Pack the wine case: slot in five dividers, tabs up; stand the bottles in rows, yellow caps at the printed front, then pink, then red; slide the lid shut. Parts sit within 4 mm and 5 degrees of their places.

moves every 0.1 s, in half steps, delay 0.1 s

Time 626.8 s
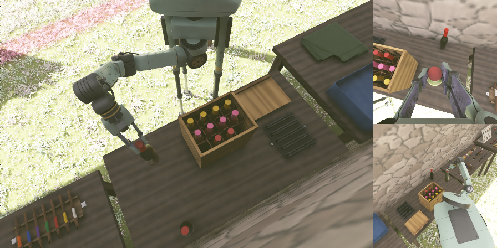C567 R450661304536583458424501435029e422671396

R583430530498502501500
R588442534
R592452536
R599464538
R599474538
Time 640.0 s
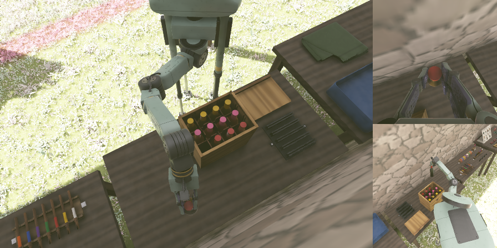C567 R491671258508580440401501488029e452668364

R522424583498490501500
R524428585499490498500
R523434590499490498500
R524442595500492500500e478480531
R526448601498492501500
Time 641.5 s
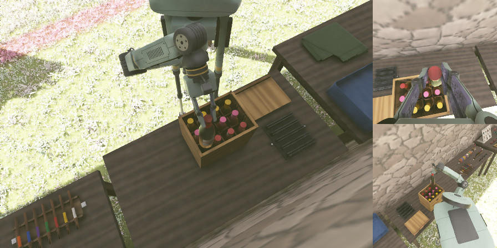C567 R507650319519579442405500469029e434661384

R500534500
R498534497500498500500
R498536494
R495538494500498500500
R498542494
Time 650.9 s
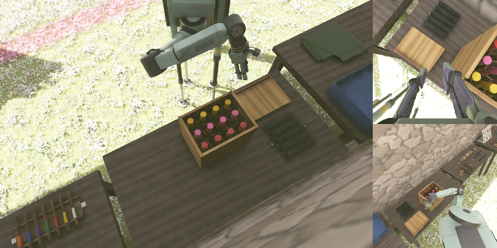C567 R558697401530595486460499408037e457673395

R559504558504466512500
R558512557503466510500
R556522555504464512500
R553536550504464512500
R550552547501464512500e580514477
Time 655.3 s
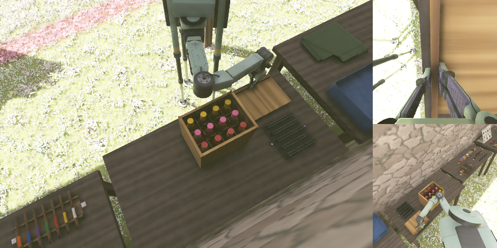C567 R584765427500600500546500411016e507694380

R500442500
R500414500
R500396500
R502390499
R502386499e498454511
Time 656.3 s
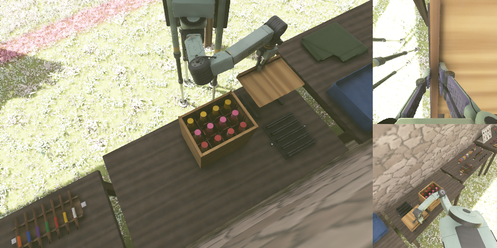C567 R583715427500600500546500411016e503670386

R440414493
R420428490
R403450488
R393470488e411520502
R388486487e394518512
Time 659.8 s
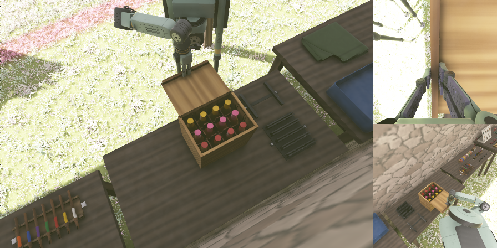C567 R486708411500600499546499411016e414669461

R508502484
R510500483
R512498479
R514498472
R522496459e518476461
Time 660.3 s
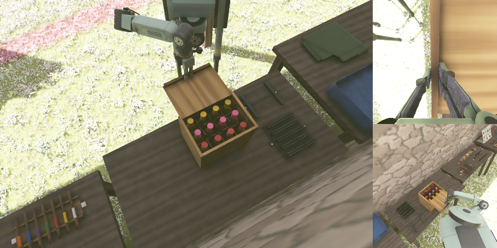C567 R488709406500600499546499411016e416667456

R526496445e524472452
R530498440e525486436
R532498439e520512420
R533498438e522512423
R533500438
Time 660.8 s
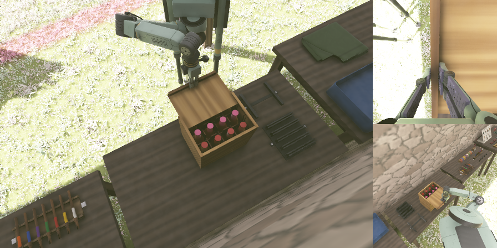C567 R496708392500600499546499411016e422665438

R533500438
R532500436
R532500436e534502442
R530500437e531524434
R528500447e527524442
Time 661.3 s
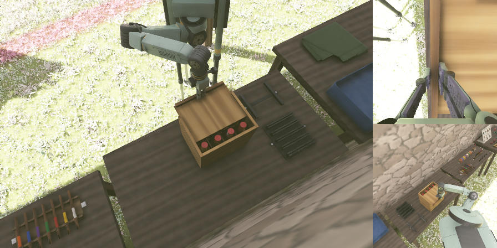C567 R504708375500600500546500411016e431665422

R522500459
R514500472
R511500482
R508500487
R506500488
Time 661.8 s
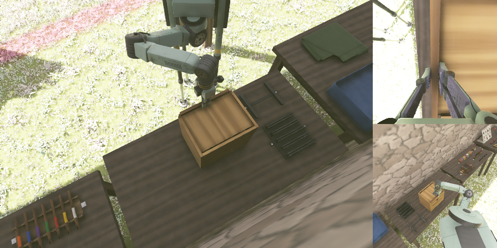C567 R509708366500600499546499411016e435666415

hold
hold
hold
R502502499500500500534
hold
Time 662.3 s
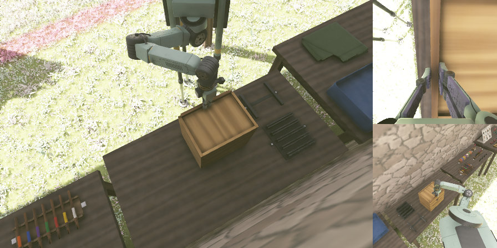C567 R509708365500600499546499411016e436666415

hold
R500502500
hold
hold
hold
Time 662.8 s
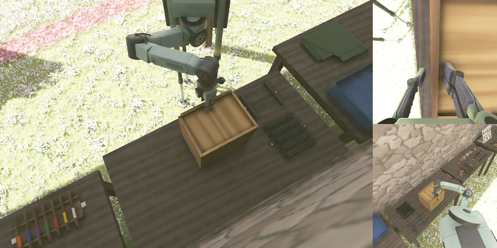C567 R509708365500600499546499411050e436666415

hold
R500496500
R500488500
R500470500
R498450501
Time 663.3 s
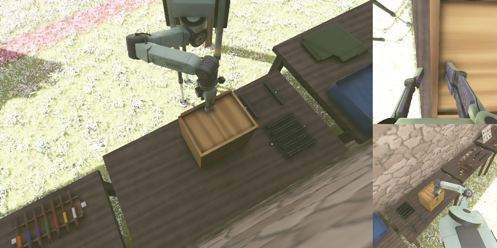C567 R509705365500600499546499411050e436665415

R496434508
R492424519
R484426529
R481436534
R482456533
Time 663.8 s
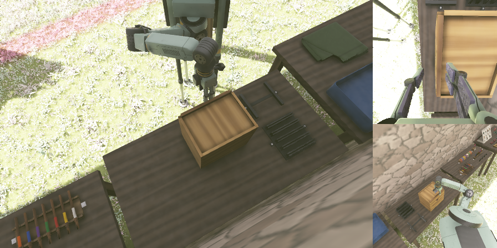C567 R506687370500600498546498411050e437658420

R488472524
R492486513
hold
hold
R500500500
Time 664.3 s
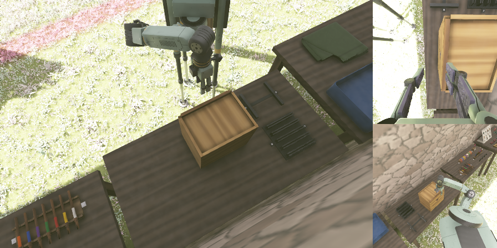C567 R505683374500600499546499411050e436657422

hold
hold
hold
hold
hold
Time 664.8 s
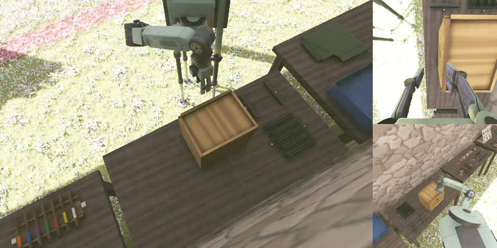C567 R505683374500600499546499411050e436657422

hold
hold
hold
hold
hold
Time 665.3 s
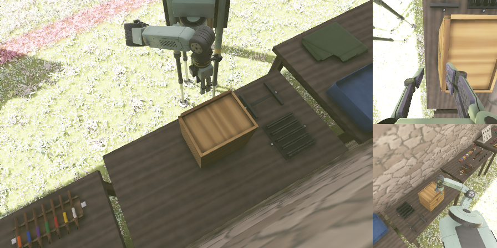C567 R505683374500600499546499411050e436657422

done
